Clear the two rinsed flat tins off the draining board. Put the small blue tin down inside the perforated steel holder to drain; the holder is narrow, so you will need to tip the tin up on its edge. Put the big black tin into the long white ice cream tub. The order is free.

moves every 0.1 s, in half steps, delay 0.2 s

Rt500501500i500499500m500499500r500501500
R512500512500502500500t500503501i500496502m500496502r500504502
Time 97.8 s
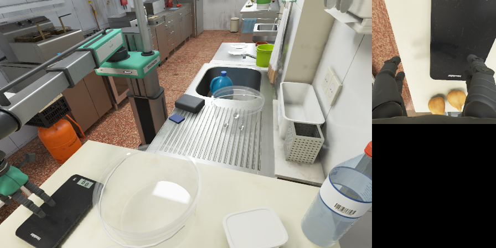C537 R368633334500600500595500469126t518426647i518574647m482574647r482426647e370572359

R529500529500506500500t500508503i500488504m500488504r500512504
R546500549500512500500t500502501i500498501m500498501r500502501
R558500564500516500500t500509502i500487503m500487503r500513503
R568500578500516500500t500499498i500503497m500503497r500497497
R573500588500518500500t500507498i500495497m500495497r500505497
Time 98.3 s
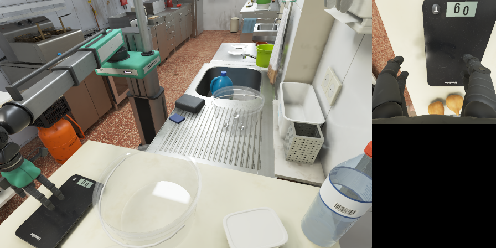C537 R376633342500600500593500463119t518431649i518567649m482567649r482433649e375572365

R573500592500520500500t500506498i500497497m500497497r500503497
R571500594500520500500t500510499i500493498m500493498r500507498
R569500596500520498500t500509499i500490499m500490499r500510499
R565500598502522498500t500508500i500489500m500489500r500511500
R563500598502522500500t500506500i500488500m500488500r500512500
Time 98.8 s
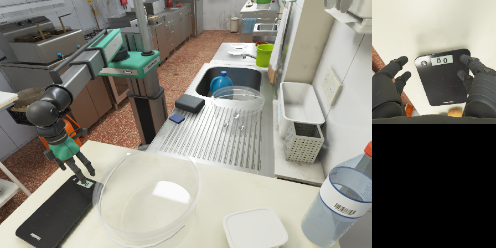C537 R395633367499600499584500446100t518442647i518558647m482558647r482442647e393572389

R565500598500522500500t500505500i500495500m500495500r500505500
R567500596500526500500t500506500i500495500m500495500r500505500
R569500594500528498500t500499500i500493500m500493500r500507500
R571500592500530498500t500510500i500477498m500477498r500523498
R573500592502532500500t500502500i500499500m500499500r500501500
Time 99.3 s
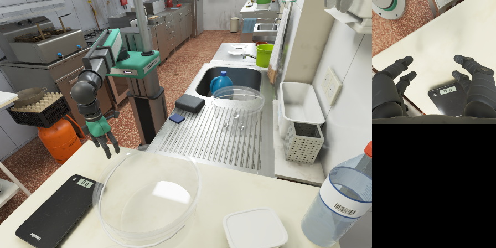C537 R416633397500600499568500427077t518452647i518545647m482545647r482455647e411572421

R577500590502534500500t500507500i500496500m500496500r500504500
R581500588500536498500t500498500i500512501m500512501r500488501
R581500586500540498500
R583500584502544498500
R585500581502546500500
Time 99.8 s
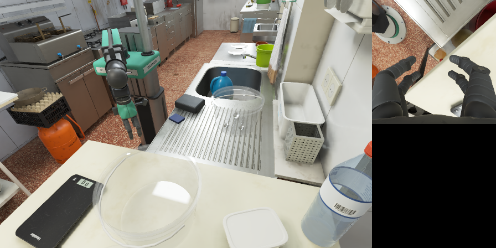C537 R435633419500600499543500410068t518457647i518540647m482540647r482460647e425572441

R584500579500546500500
R584500579500548498500
R586500579500552498500
R585500581500554498500
R583500584502554498500
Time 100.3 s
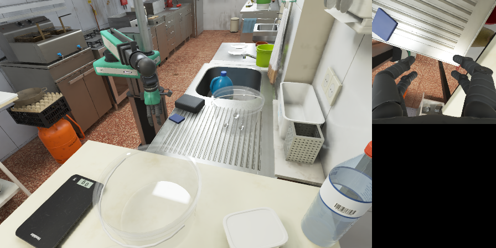C537 R458633442500600500500500400074t518455647i518545647m482545647r482455647e443572462

R573500584502552498500
R563500582500550500500
R552500578500546500500
R542500569502540498500
R530500553502530498500
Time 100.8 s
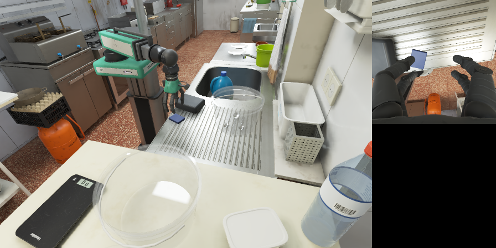C537 R479633465499600499452499412074t518455647i518545647m482545647r482455647e460572481

R521500539500522498500
R513500524500514500500
R504500508502506500500
hold
R500500500
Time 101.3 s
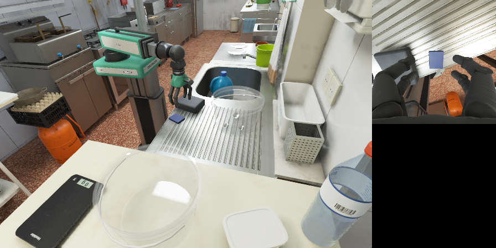C537 R485633477499600500434499425074t518455647i518545647m482545647r482455647e466572493

hold
R500504500
R500516500e500516500
R500532500e500532500
R500546500e500540500
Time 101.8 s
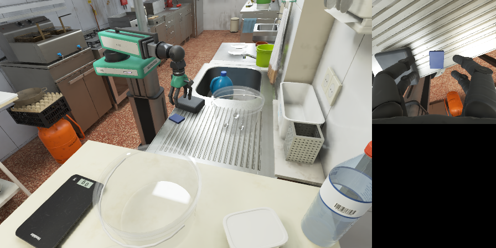C537 R485634477500600500434500425074t518455647i518545647m482545647r482455647e466572493

R500556500e500544500
R500558500e500544500
R500556500e500542500
R500556500e500542500
R500556500e500542500
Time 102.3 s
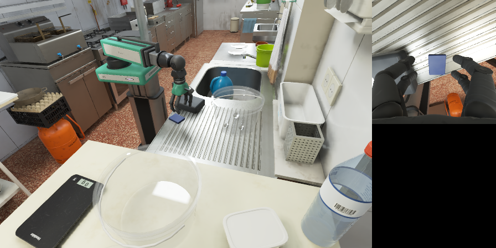C537 R485646477500600500434500425074t518455647i518545647m482545647r482455647e466583493

R500556500e500542500
R500548500e500542500
R500534500e500534500
hold
hold
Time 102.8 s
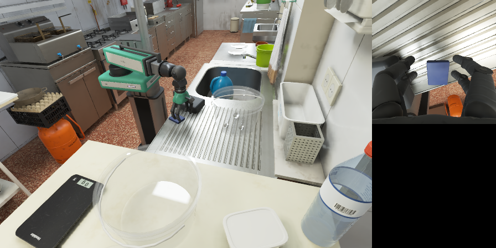C537 R485658477500600500434500425074t518455647i518545647m482545647r482455647e466596493

R502498488
R501500478498502500500
R502502484
hold
hold
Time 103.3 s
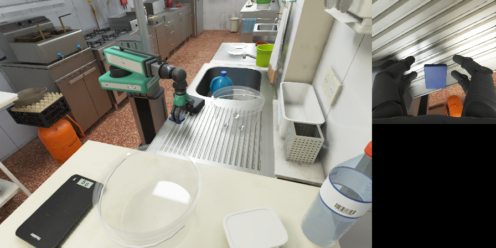C537 R485659474500600500433500426074t518455647i518545647m482545647r482455647e466597491

hold
R500504500
R500516500e498516498
R500530500e498530498
R500534500e498534498
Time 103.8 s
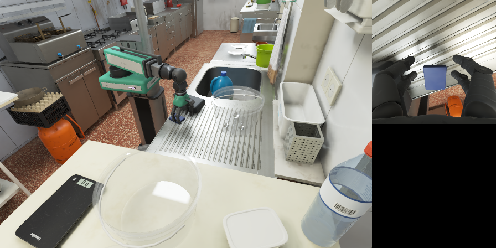C537 R485660474500600499433499426074t518455647i518545647m482545647r482455647e466598490

R500526500e500526498
hold
hold
hold
hold
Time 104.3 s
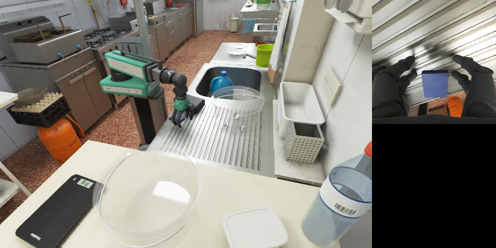C537 R485666474500600500433500426074t518455647i518545647m482545647r482455646e467604490

Rt500506500i500493500m500493500r500507501
Rt500501500i500498500m500498500r500502501
Rt500502500i500496500m500496500r500505501
R500500500t500501500i500495500m500495500r500507500
hold
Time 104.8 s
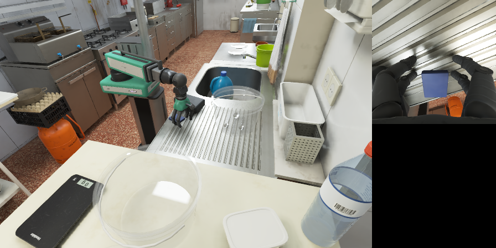C537 R485666474500600500433500426071t518458647i518544646m482544646r482455646e467604490

hold
Ri500495500m500495500
Rt500502499
hold
Ri500496500m500496500r500507500
Rt500501500i500496500m500495500
Ri500496500
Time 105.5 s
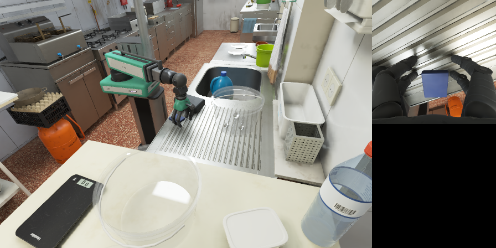C537 R485666474500600500433500426065t518460646i518542646m482542646r482456646e466604490

Rt500502500i500496500
Ri500496500m500496500r500506500
Ri500496500
Rt500502500i500496500m500496500
Ri500496500m500496500r500505500
Rm500496500
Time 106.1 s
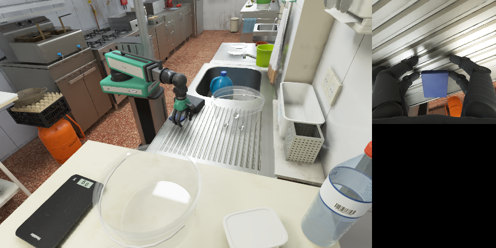C537 R485666474500600500433499426060t518462646i518538646m482539646r482461646e466604490

Rt500502500i500497500m500496500r500505500
Ri500497500m500496500
Ri500497500m500496500
R500498500t500501500i500497500m500495500r500505500
R500488500e500488500
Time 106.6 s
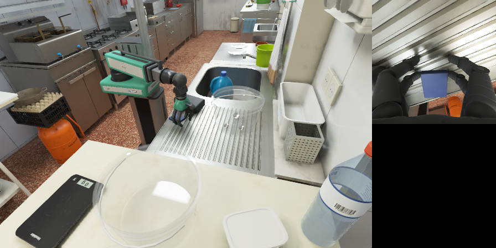C537 R485666474500600499433499426054t518465646i518536646m482537646r482463646e466604490

R500476500t500501500e500476500
R500464500r500504500e500464500
R500452500e502460498
R500442500e502456500
R500444500e502456498
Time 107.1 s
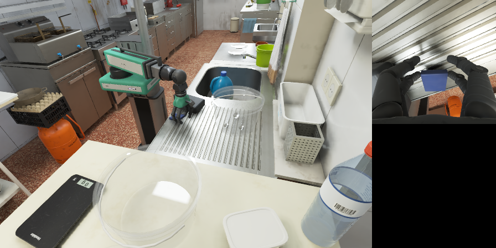C537 R485660474500600499433499426051t518466646i518533646m482537646r482464646e466599490

R500442500e502458498
R500444500e502458498
R500442500e502458498
R500444500e502458498
R500444500e502458498
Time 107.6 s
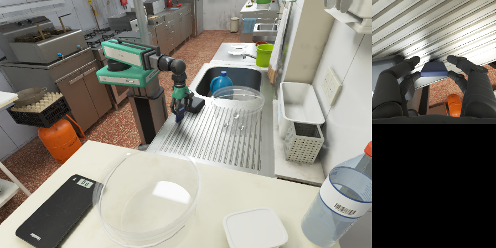C537 R485647474500600499433499426051t518466646i518533646m482537646r482464646e466587490

R500444500e502458498
R500446500e502458498
R500444500e502458498
R500446500e502458498
R500450500e502458498
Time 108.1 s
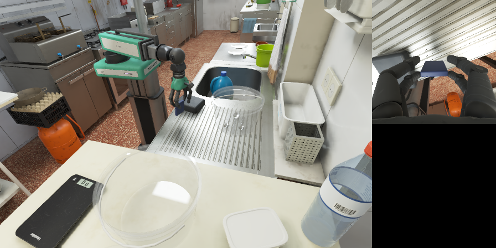C537 R485633474500600499433499426051t518466646i518533646m482537646r482464646e466572490

R500458500e502458498
R500474500e502474498
hold
hold
hold
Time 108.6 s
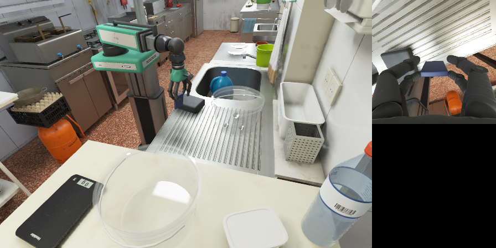C537 R485625474500600499433499426051t518466646i518533646m482537646r482464646e466563490

hold
hold
hold
hold
R515500480494502492500
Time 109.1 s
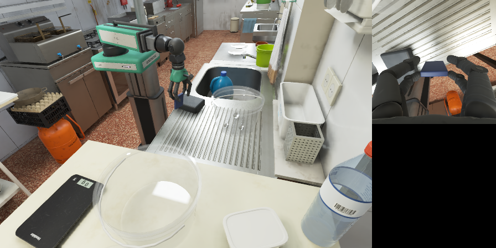C537 R485625474500600499433499426051t518466646i518533646m482537646r482464646e466564490

R533498459485504482500
R546494441477506475500
R556486428471506471500
R564476418467506469500
R567466416465508467500
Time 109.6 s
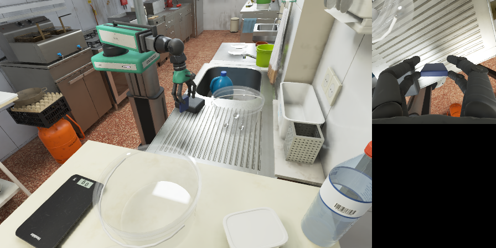C537 R493624463514598486431500428051t518466646i518533646m482537646r482464646e466564489

R567456416465508465500
R568450418465508467500
R570446420465508469500
R572444424467508471500
R576444428469508475500
